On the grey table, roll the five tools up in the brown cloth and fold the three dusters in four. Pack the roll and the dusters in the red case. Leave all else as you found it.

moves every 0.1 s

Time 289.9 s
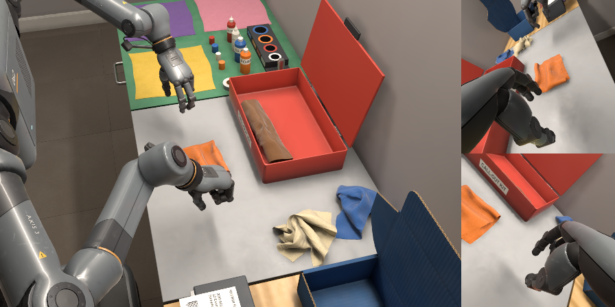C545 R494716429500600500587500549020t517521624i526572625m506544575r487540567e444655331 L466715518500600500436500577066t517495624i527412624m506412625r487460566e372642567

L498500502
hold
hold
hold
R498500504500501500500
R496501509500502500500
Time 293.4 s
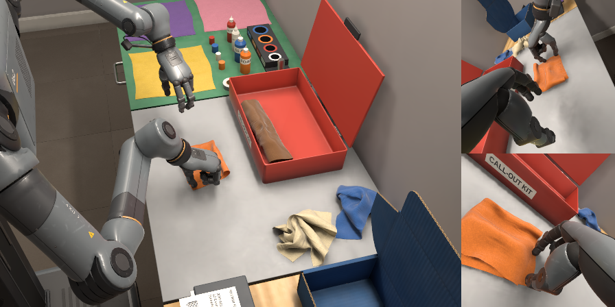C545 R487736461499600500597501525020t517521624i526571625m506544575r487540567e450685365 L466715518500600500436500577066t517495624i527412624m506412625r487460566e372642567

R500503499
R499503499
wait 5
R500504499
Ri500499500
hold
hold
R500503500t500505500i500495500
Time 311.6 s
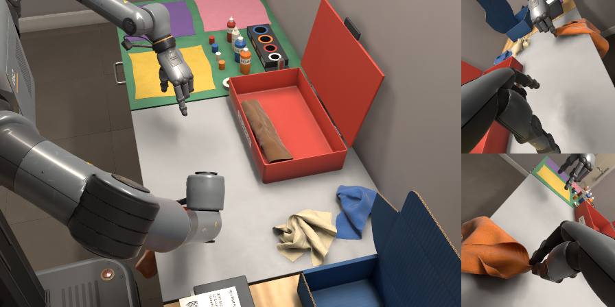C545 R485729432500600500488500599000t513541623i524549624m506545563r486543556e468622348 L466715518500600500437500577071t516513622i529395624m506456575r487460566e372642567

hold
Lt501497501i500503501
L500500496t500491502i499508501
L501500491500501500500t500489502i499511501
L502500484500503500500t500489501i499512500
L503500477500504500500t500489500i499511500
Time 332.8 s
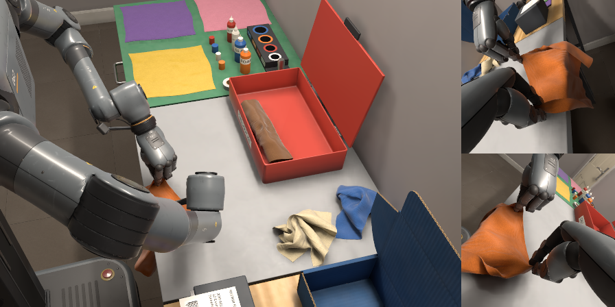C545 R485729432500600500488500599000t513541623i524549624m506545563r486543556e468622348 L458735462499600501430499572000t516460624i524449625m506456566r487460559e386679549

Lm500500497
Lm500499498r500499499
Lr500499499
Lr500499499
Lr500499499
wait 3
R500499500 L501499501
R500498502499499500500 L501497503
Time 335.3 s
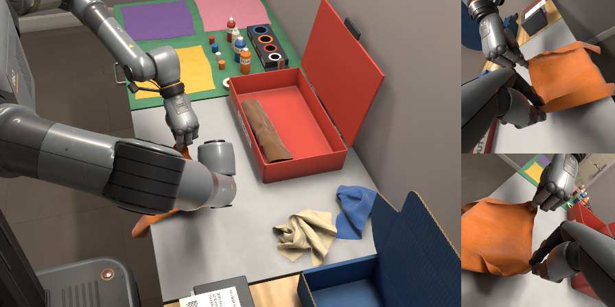C545 R491725450500600499491501600000t513541623i524549624m506545563r486543556e476620364 L472726485500600500448500586000t515460624i524449625m506455564r486457556e394657561

R508498508500502499500 L512498514500504500500
R508498506500501498500 L513498514500504500500
R508497505501500498500 L514498512500504500500
R510497505501500498500 L515498510501503499500
R510498505501500497500 L516497509501502498500
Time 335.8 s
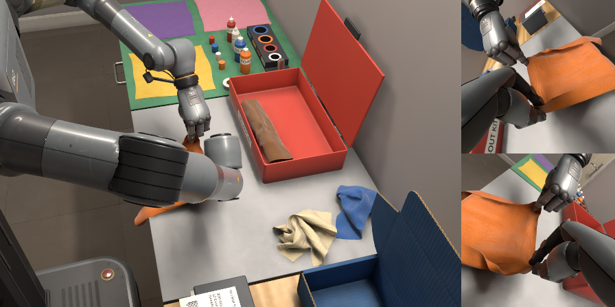C545 R496724454503600500492501600000t513541623i524549624m506545563r486543556e477620366 L479725492500600500455500589000t515460624i524449625m506455564r486457556e398654561

R511498506501500497500 L516497508501502498500
R511498505500500497500 L516497508501501497500
R511497505500500497500 L516497508501501497500
R512497505 L516497508501501497500
R512497505501500498500 L517497507501500496500
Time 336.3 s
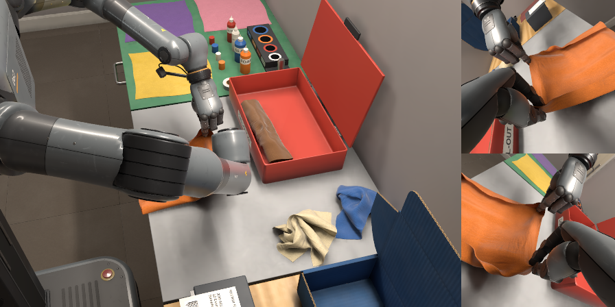C545 R502723457508600500492500600000t513541623i524549624m506545563r486543556e478620369 L488724497505600502457501590000t515460624i524449625m506455564r486457556e402654559

R512497504501500497500 L517497507501500496500
R512498504501500497500 L517496506501501497500
R512498504 L516496505501501497500
R511498503500500498500 L515498505501501497500e508497497
R510497503 L514498504
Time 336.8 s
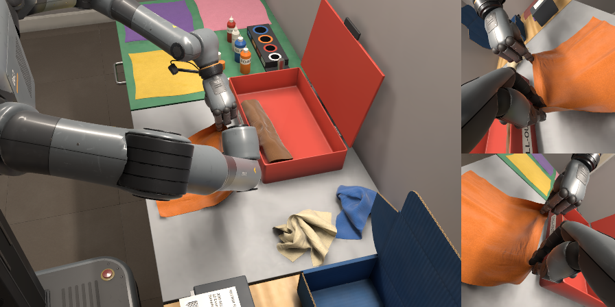C545 R509722459512599502492499600000t513541623i524549624m506545563r486543556e479622371 L498722500512599503459502591000t515460624i524449625m506455564r486457556e406654557

R507498502501500498500 L509498503500500498500
R504499501 L505498502
R502499500 L502499501
hold
hold
hold
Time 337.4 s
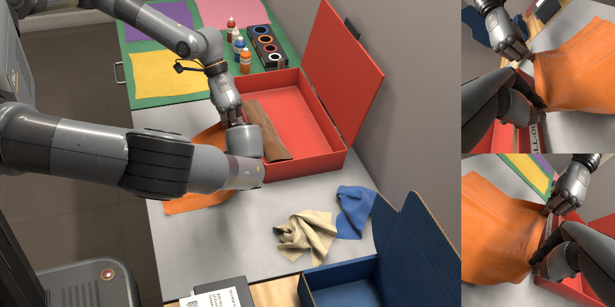C545 R511721460514599503492499600000t513541623i524549624m506545563r486543556e479622371 L501721501513599503459503591000t515460624i524449625m506455564r486457556e408654557

R498499499500500499500 L498499499501500499500
R495498499500500498500 L495498499
R491496498501500497500 L491496498501500497500
R487494497501500495500 L487494497501500495500
R484494495502500494500 L483495496502500494500
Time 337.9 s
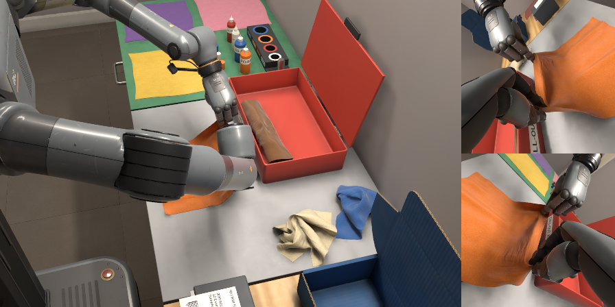C545 R508720459519598504492498600000t513541623i524549624m506545563r486543556e478620368 L497720500518598505459503591000t515460624i524449625m506455564r486457556e404653559

R482496495502500493500 L481496496502500493500
R481499495502500493500 L480498495502500493500
R480500495502500493500 L480500495502500493500
R480501495501500493500 L480501495502500493500
R481501496501500493500 L480502495501500493500
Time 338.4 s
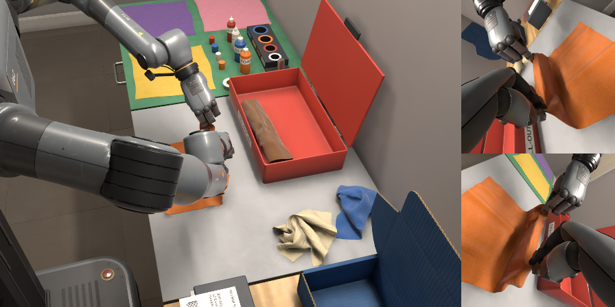C545 R498719457532595507492495600000t513541623i524549625m506545563r486543556e475618362 L487719498531595509459504591000t515460624i524449625m506455564r486457556e392653563

R481502495502500493500 L480502495501500493500
R480503495502500493500e498501495 L480503495502500493500
R481504495502500493500e499502498 L480504494502500493500
R482505496502500492500e500504499 L481505495502500492500
R482507495501500492500 L481506496502500492500
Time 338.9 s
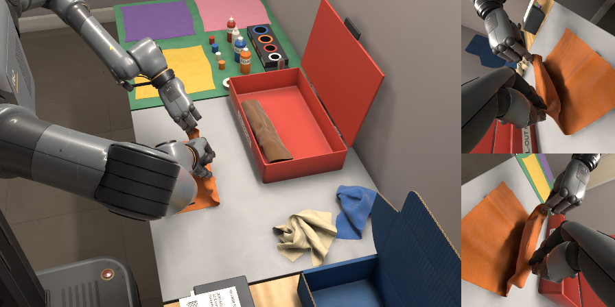C545 R488720454545589511491493599000t513542623i524549625m506545563r486543556e474619360 L477720495544589512460507591000t515460624i524449625m506455564r486457556e378658563

R482508496501500493500e499515494 L481507496502500493500
R482510496502500493500e498521491 L482509495502500493500
R483511495502500493500e497524491 L483510495502500492500
R484511495502500492500e495526492 L484512496502500492500
R486512496502500491500e497524495 L485513496502500492500
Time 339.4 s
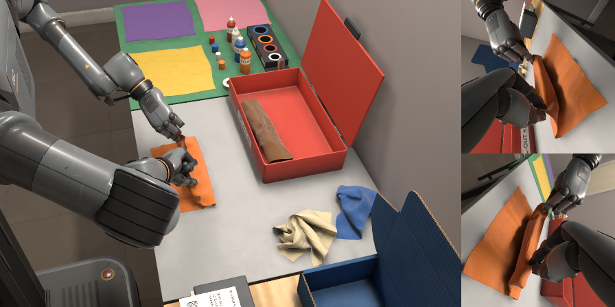C545 R479725451557581513490491599000t513542623i524549625m506545563r486543556e473630356 L467725493556581515461509592000t515460624i524449625m506455564r486457556e363667558

R486513497502500492500e496525495 L485514496502500492500
R486514497502500492500e494528495 L485513497502500492500
R486513496502500493500 L486512497502500493500
R488509497502500495500 L488510497501500494500
R492506498501500497500 L492507498501500496500
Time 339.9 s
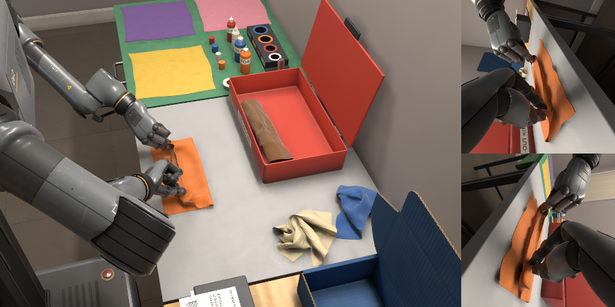C545 R472731450567572517488488599000t513542623i524550625m506545563r486543556e471642355 L460732491566573518463511592000t515459624i524449625m506455564r486457556e347675547

R495504499500500498500 L495504499501500498500
R498502499
hold
L500500499
hold
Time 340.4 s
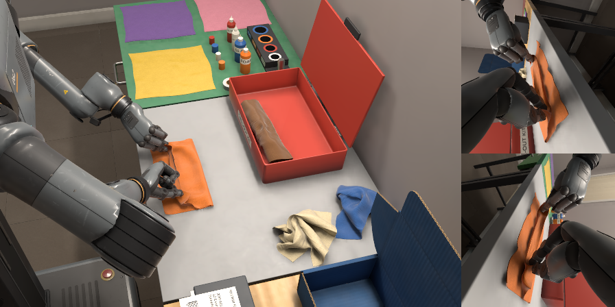C545 R470733449569571517488488599000t513542623i524550625m506545563r486543556e470644355 L459733490568571518463511592000t515459624i524449625m506455564r486457556e345676545

hold
hold
R498500500 L498500500
R497500499 L497500499
R496501499 L496500499
R496501499 L496500499
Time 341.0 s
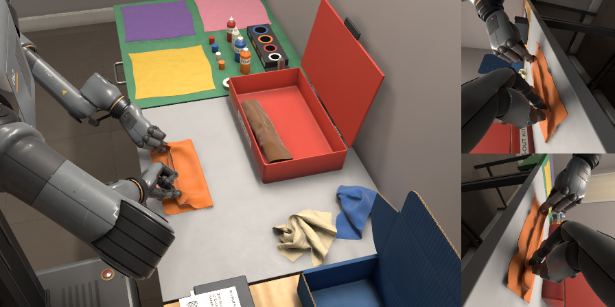C545 R469733449568571517488488599000t513542623i524550625m506545563r486543556e470644355 L457733490568571518463511592000t515459624i524449625m506455564r486457556e344676545

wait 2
L500500500
hold
Rt505509497
R500499498t504503499i500497499m500499503r500499503 L499500501t502495498i499505498m500501502r500501502
R500499497t504490501i501511501m500500506r500499505 L498500503t502507500i501492500m500500506r500501505
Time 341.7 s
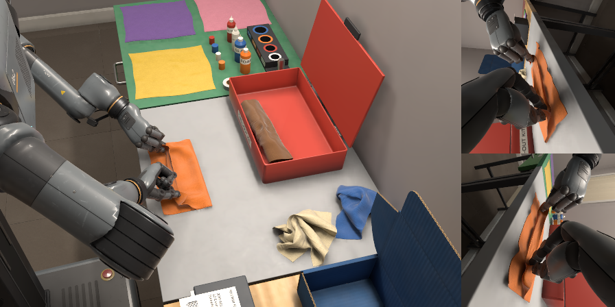C545 R469733449569571517488488599000t513541623i524550625m506545565r487542558e470645354 L457733490568571518463511592000t515460624i524448625m506456565r487458558e343675545

R500499496t504481501i502520501m500498508r500497507 L498499504t502516500i502483500m500501510r500503507
R500499496t503481500i502523500m500499508r500498507 L498499503t502517500i502482500m500501508r500502507
R500500497t501488500i501513500m500500506r500500506 L498499503t500511500i501489500m500500505r500501505
R500500497r500501503 L498499504
R501499496t500499500i500499500 L499500504
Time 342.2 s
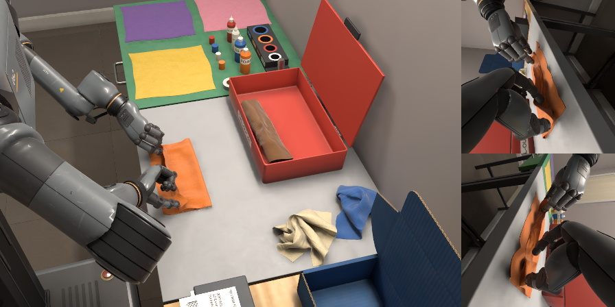C545 R469732447568571517488488599020t517521624i526572625m506544575r487541566e469644353 L455732492568571518463511592017t517477624i526431625m506456575r487460566e342673546

R501499496 L499500503
R501499496 L498499503
R500499497e496501494 L498499503
hold
R500500499
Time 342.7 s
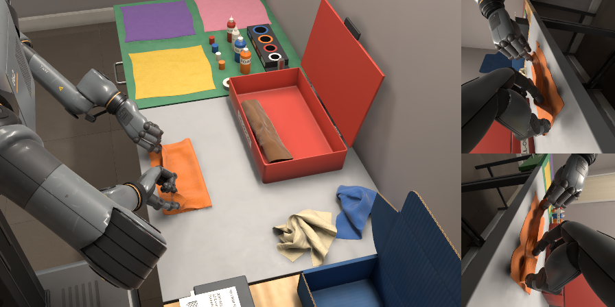C545 R469732445569571517488488599020t517521624i526571625m506544575r487541566e468643350 L455732493568571518463511592017t517477624i526431625m506456575r487460566e341672546

hold
hold
R498498499 L498498500
R496496497 L495495500
R493491494500500501500 L491491502
R493487492500500503500e491490485 L490487504499500502500
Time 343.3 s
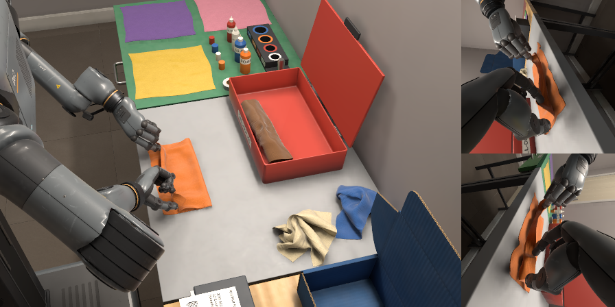C545 R468730444568572517488488599020t517521624i526571625m506544575r487541566e467642348 L453730494568571518463511592017t517477624i526431625m506456575r487460566e339670547

R498484489498501508500e486483479 L493484508497499508500
R504483487497501513500 L499483511495499513500
R508484486497500516500 L502484513495499516500
R510486486497501516500 L504486515495499516500
R510489485498501515500 L505489515496500515500
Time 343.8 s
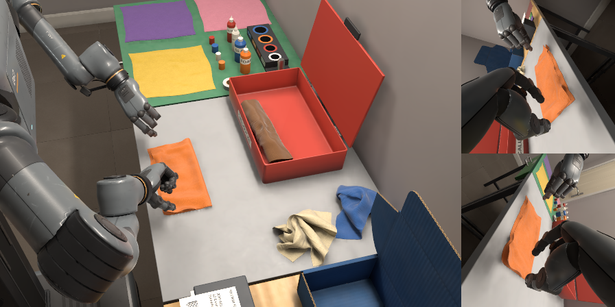C545 R469722436549586512492491599020t517521624i526571625m506544575r487541566e459628337 L451722500549586513459510591017t517477624i526431625m506456575r487460566e352649562

R509492486498501512500 L506492513497500512500
R507495490498501509500 L506495510497499509500
R504497494499500505500 L504498507498499506500
R503499497500500502500 L502499504
R501500499
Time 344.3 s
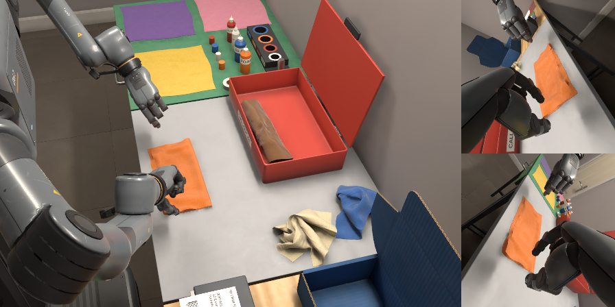C545 R472719432536593509494492600020t517521624i526571625m506544575r487541566e454622334 L453720505536593509457508590017t517477624i526431625m506456575r487460566e362636567

hold
hold
R501500499500500501500 L501500498499500501500t500502500i500498500
R502500497500500502500 L503500497499500504500t500503500i500497500
R503499494500499503500 L505500493498500507500
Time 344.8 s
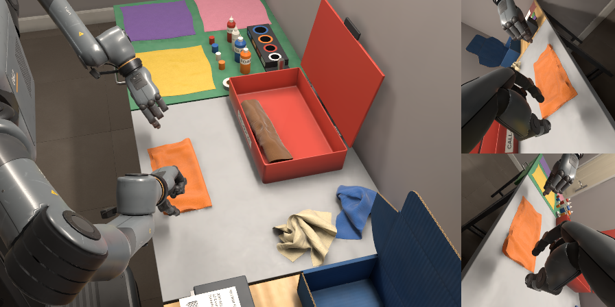C545 R472719431535593509494492600020t517521624i526571625m506544575r487541566e454621333 L454720504533594509457507590019t517478624i526429625m506456575r487460566e363636567

R504498490500499505500 L507500488497500509500
R507498487499499507500 L509499485496500512500
R508499487499498507500 L509499483495500514500
R509498487500498507500 L510499481495501514500
R509498487500498508500 L512499478495501514500
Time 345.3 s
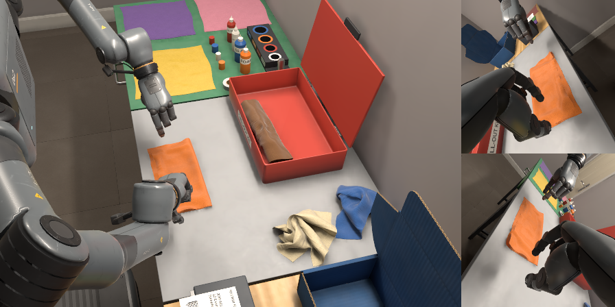C545 R475719425524597510492492599020t517521624i526571625m506544575r487541566e449619330 L458720495512599501456505590021t517480624i526428625m506456575r487460566e377640567

R511498486499498509500 L513499471497500510500
R514499484499498510500 L514501465499500506500
R515499484499498510500 L516502461501500503500
R515498486500498510500 L517502459
R515498487500498508500 L517504458501500500500
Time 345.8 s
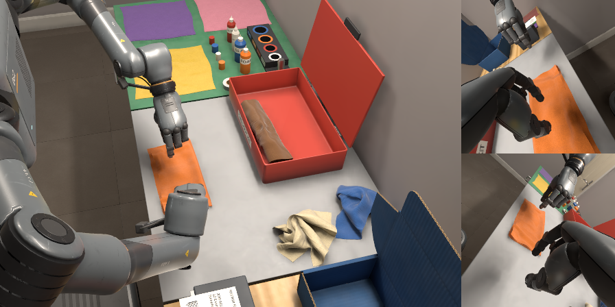C545 R482718416505599509490491599020t517521624i526571625m506544575r487541566e449618330 L466720476500600499456501590021t517480624i526428625m506456575r487460566e395655561

R514499487499498506500 L516505458501500500500
R516499487499497503500 L516506458501500500500
R519499487500497501500 L515509459501500500500e530519472
R519499489500497500500 L512514466e524516474
R517500491500498500500 L508519474
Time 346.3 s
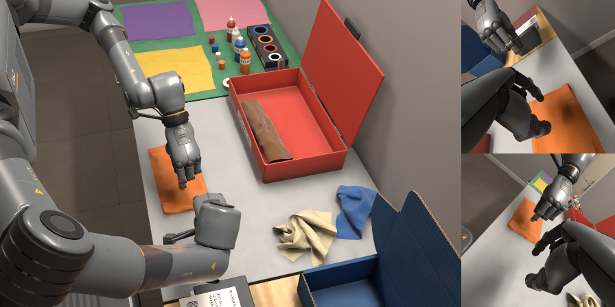C545 R491717409499600509485491598020t517521624i526571625m506544575r487541566e451619332 L474726454499600501456499590021t517480624i526428625m506456575r487460566e412667547

R511500495 L505516484
R506499497500499500500 L502511492
hold
L500501500
R500500500
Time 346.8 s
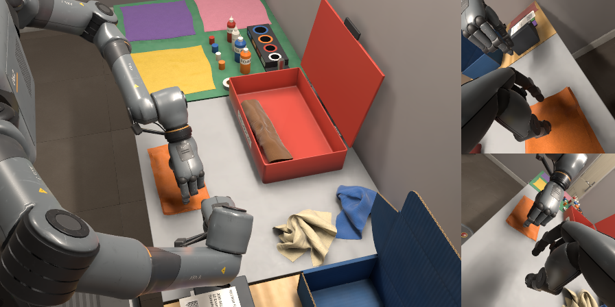C545 R495717408499600509484491598020t517521624i526571625m506544575r487541566e452620332 L476731449499600501456499590021t517480624i526428625m506456575r487460566e414671542

hold
hold
Re497507497
Re494513494
Re494513494
Re494512494
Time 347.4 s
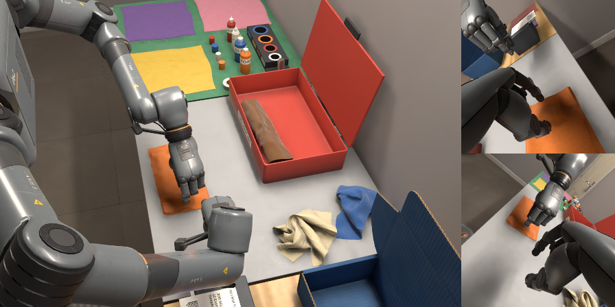C545 R495717408499600509483491598020t517521624i526571625m506544575r487541566e450624331 L476731449500600500456499590021t517480624i526428625m506456575r487460566e414670542

Re494515495
Re494515495
Re494516495
Re493516496 Le500500501
Re492518496
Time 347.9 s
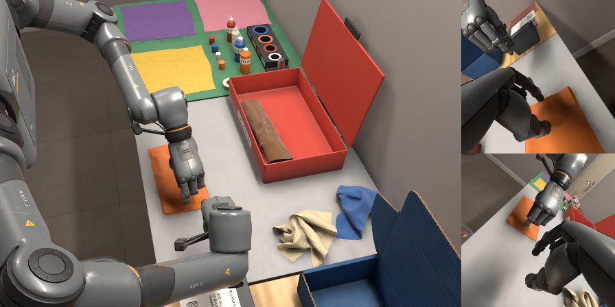C545 R495717408498600509484491598020t517521624i526571625m506544575r487541566e447632328 L476731449500600500456499590021t517480624i526428625m506456575r487460566e414671542

Re493519497
Re492519497
Re492521498
Re490523498
Re491525500
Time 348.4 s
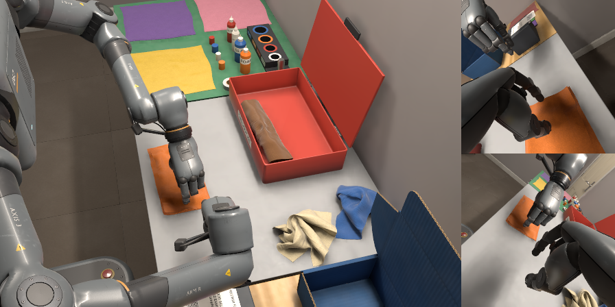C545 R495717408498600509484491598020t517521624i526571625m506544575r487541566e442643326 L476731449499600500456499590021t517480624i526428625m506456575r487460566e414671542

Re490526501
Re489529503
Re488531505
R500500500e488532507
Re488533510
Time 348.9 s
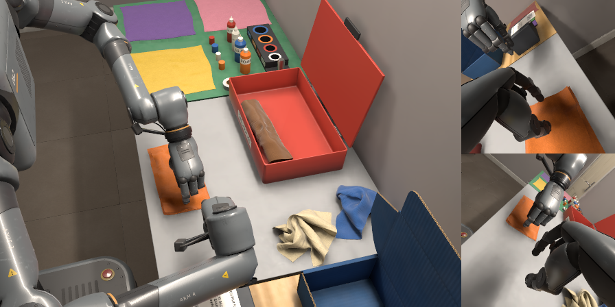C545 R495717408499600509483491598020t517521624i526571625m506544575r487541566e436660328 L476731449499600500456499590021t517480624i526428625m506456575r487460566e414670542

Re490530511
R500500500
hold
hold
hold
L500502500
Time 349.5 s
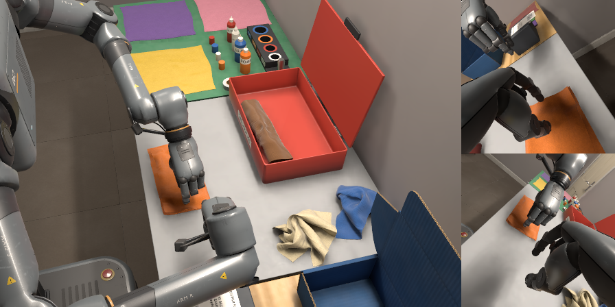C545 R495717408498600509483491598020t517521624i526571625m506544575r487541566e433667331 L476731449499600500456499590021t517480624i526428625m506456575r487460566e414671542

L500504500
L500508500
L500510501
L500508501
L500505500
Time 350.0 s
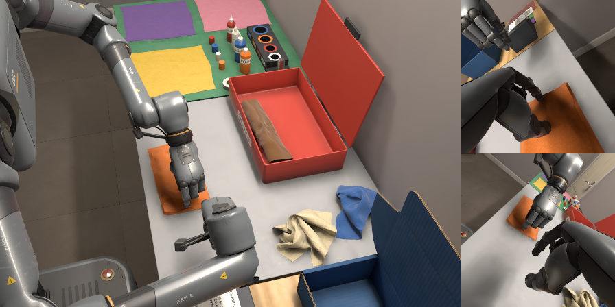C545 R495717408498600509483491598020t517521624i526571625m506544575r487541566e433667331 L476735450499600501456499590021t517480624i526428625m506456575r487460566e414672542

L500503500
hold
hold
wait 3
L500501500
L500503500
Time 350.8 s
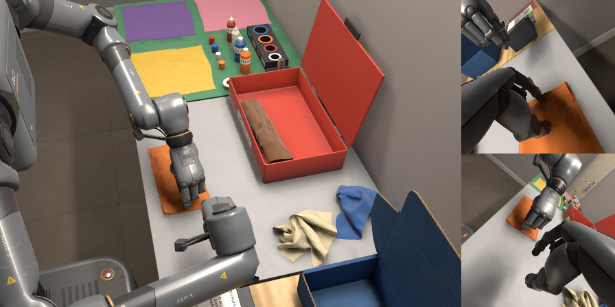C545 R495717408498600509483491598020t517521624i526571625m506544575r487541566e433667331 L476736450500600500456499590021t517480624i526428625m506456575r487460566e414672541

L500503500
L500504500
hold
L499503501
hold
Lt500499500
hold
Li500498501
hold
hold
Li500498500
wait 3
Lt500496500i500501500
